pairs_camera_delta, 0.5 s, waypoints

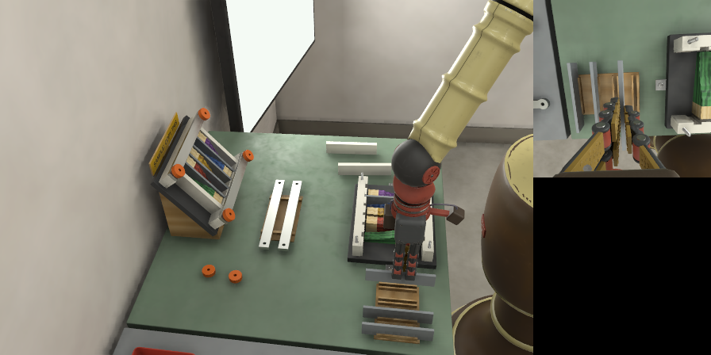R 276 184 1163, 8 76 65, 18 -65 74, 5. Base. Camera 1022, -8 -76 -65

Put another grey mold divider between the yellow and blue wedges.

position x=+18 y=-131 z=+114 rotation rx=-1.1 ry=+0.1 rz=+0.0 grip=-4 | base forward=+0 left=+0 turn_left=+0.0
